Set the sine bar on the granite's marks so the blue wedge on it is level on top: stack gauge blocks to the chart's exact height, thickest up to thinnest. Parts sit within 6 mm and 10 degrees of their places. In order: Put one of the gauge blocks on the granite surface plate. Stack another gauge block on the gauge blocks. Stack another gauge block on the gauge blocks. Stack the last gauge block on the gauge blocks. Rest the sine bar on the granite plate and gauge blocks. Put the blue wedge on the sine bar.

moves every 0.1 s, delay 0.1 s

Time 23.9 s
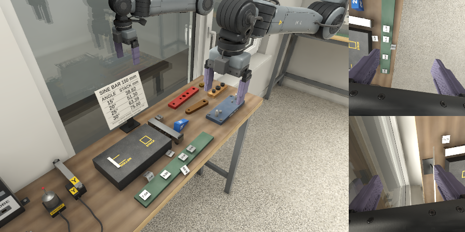C539 R448605468500600500576500435094e525558515 L533593382500600500576500435094e610554427

hold
B503502501
B509507505
B518515511
B528522516
B536529520
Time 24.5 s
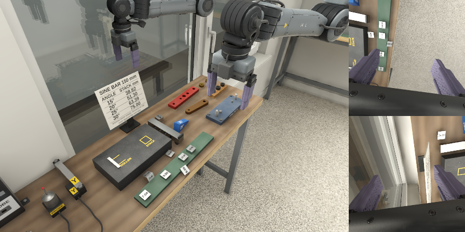C539 R449605455500600500578500438094e525558503 L536593371500600500578500438094e612554418

B541534523
B545537526
B548539528
B550540528
B549540528
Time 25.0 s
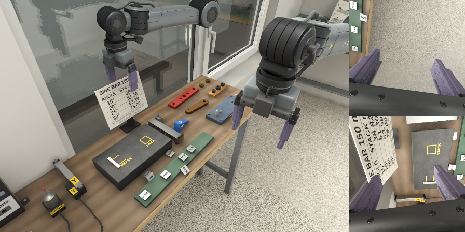C539 R454605407500600500584500446094e524558463 L549592332500600500584500446094e619554387

B546538527
B542535524
B536530521
B529524517
B522517512
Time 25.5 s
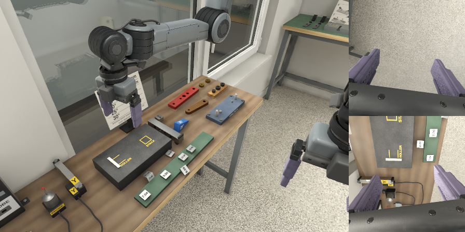C539 R462605365500600500589500454094e528558428 L564592300500600500589500454094e629554361

B513510507
hold
hold
hold
hold
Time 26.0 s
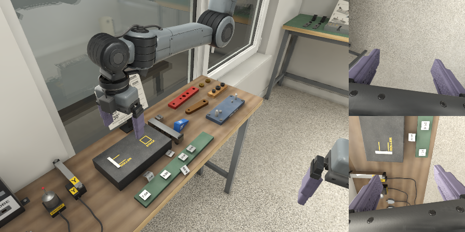C539 R464605360500600500589500455094e528558423 L566593296500600500589500455094e631554357

hold
hold
R501504506500500500494
R503509514500500500488
R505515525500501500500
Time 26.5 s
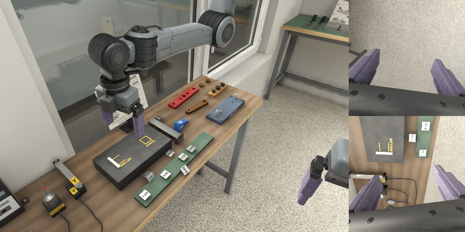C539 R464607363500600500589500455094e530559425 L566592296500600500589500455094e631554357

R506520533500503500482
R508524540500504500500
R509526543500505500493
R509527545500505500500
R509527546500505500494
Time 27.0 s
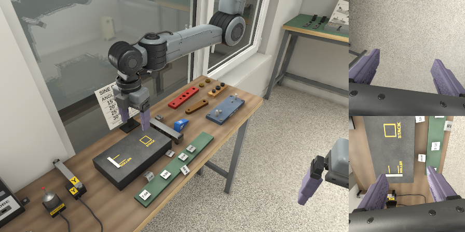C539 R468620385500600500585500448070e542562437 L566593296500600500589500455094e631554357

R509528546500505500500
R509528546500505500494
R509527546501505500500
R509527546501505500494
R509527546500506500500
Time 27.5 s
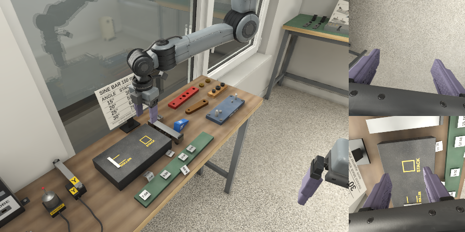C539 R472634408500600500581500441053e553562443 L566593296500600500589500455094e631554357

R509528546500506500494
R509527545500505501500
R509526545500505501500
R509524541500504500500
R507520536501503500500
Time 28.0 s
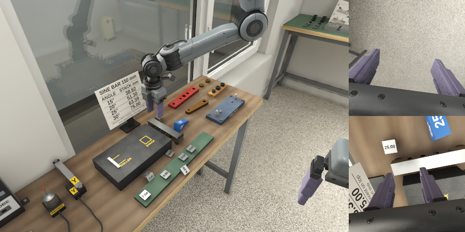C539 R478651435500600499574499432046e561561444 L566593296500600500589500455094e631554357

R504514527
R503509518
R501504508
R500501502
hold
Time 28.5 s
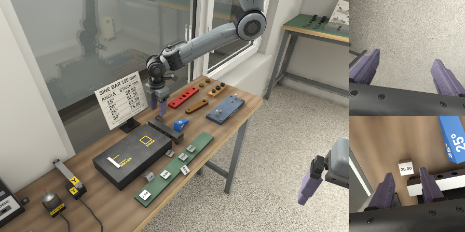C539 R479655444500600500573500431046e560561446 L566592296500600500589500455094e631554357

hold
R500508501500501500500
R500517501
R500521500500501500500
R500522500
R500517500
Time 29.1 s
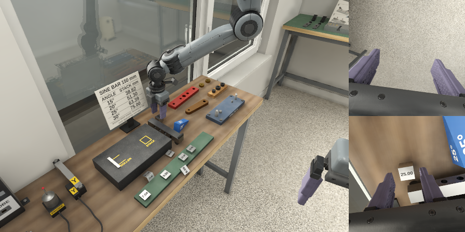C539 R479663444500600500572500430046e556561447 L566592296500600500589500455094e631554357

R500511500
R499505499
hold
R500500500
R501500501500500500460
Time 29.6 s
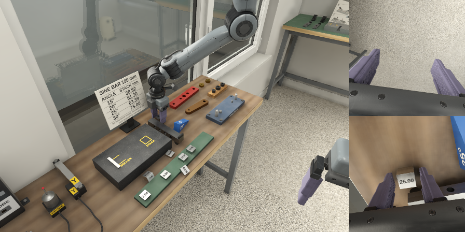C539 R479667444500600500572500430046e554561447 L566592296500600500589500455094e631554357

R501500500500500500460
R500500500500500500460
R500500500500500500460
R500500500500500500471
hold
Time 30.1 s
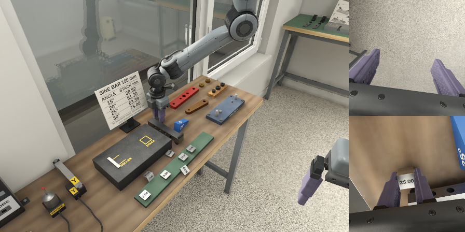C539 R479667444500600500572500430028e554561447 L566593296500600500589500455094e631554357

hold
hold
R500493500
R500485500500499500500
R499477499500494500500
R499472499500489500500
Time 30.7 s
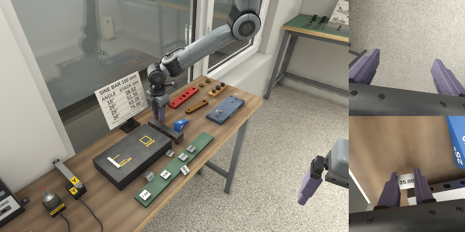C539 R479661444500600500574500433027e557561447 L566593296500600500589500455094e631554357

R499474498500485500500
R499477496500483500500
R499479495500482499500
R498480494500482499500
R498480492499482500500
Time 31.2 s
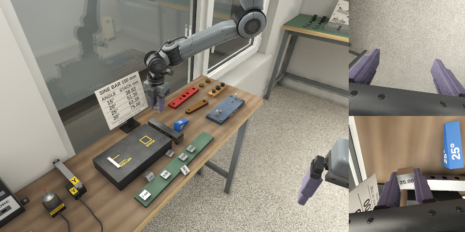C539 R479648442500600501592500460027e561560450 L566593296500600500589500455094e631554357

R497481490499482500500
R497484487500482500500
R496486484500482500500
R496489482500482500500
R495492481500483500500
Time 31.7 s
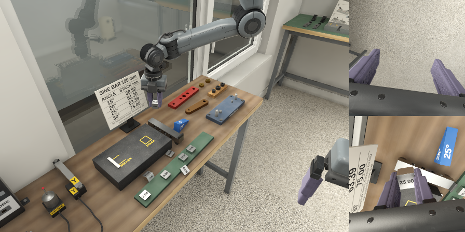C539 R477639434500600500600500494027e560560451 L566593296500600500589500455094e631554357

R494496480500483500500
R495499479500482500500
R495501479500482500500
R495503479500482500500
R495505479499482500500
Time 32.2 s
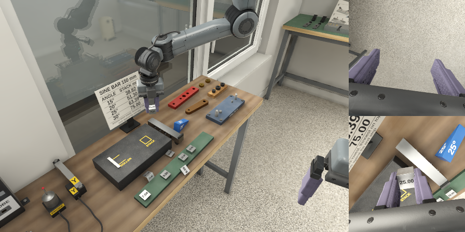C539 R474639423500600501596500528027e553561453 L566593296500600500589500455094e631554357

R495506480499483500500e485501499
R495507480500483500500e484501500
R495508480500482500500
R495508481500482500500
R495509481500482500500
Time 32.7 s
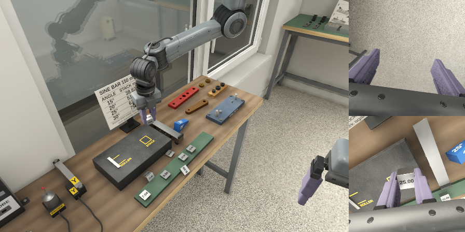C539 R472644411500600500581500559027e543561454 L566593296500600500589500455094e631554357

R495510480500483500500
R495510480499485500500
R496508482499490500500
R497506485500495500500
R498503491500498500500
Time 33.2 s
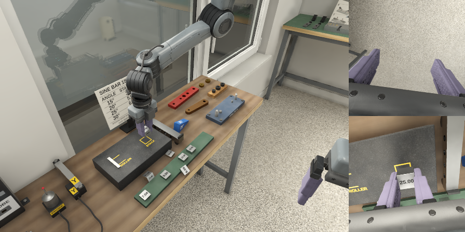C539 R469649401500600500565500576027e533560452 L566592296500600500589500455094e631554357

hold
hold
hold
R500505500
R499511500
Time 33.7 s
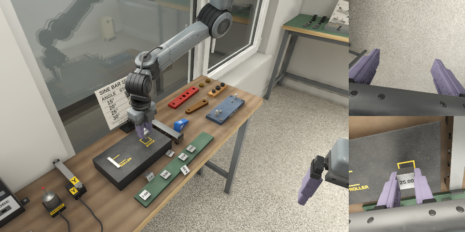C539 R469650401500600500565500576027e532560451 L566593296500600500589500455094e631554357

R499511500
R499508500
R501505500
R500503500500500500519
hold
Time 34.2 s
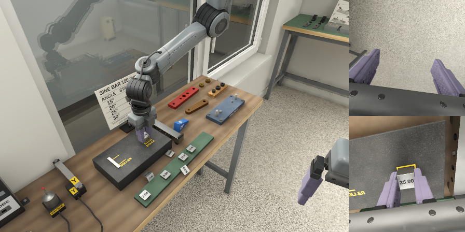C539 R469654401500600500565500576027e529560451 L566593296500600500589500455094e631554357

hold
hold
hold
hold
hold
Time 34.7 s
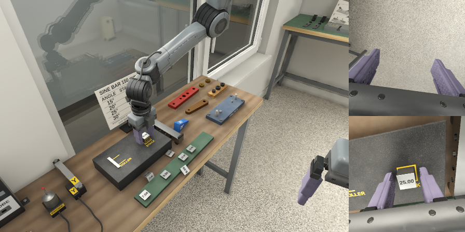C539 R469654401500600500565500576046e529560451 L566593296500600500589500455094e631554357

hold
R500493500
R500485499
R501482495
R503483487
R504488473500499499500
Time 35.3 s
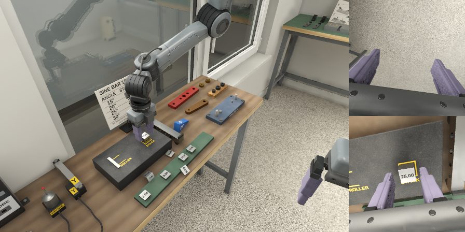C539 R470648399500600500565500576046e532560450 L566593296500600500589500455094e631554357

R505495461499499499500
R507502453498500499500
R508508451
R506513454499499499500
R505514461499499499500
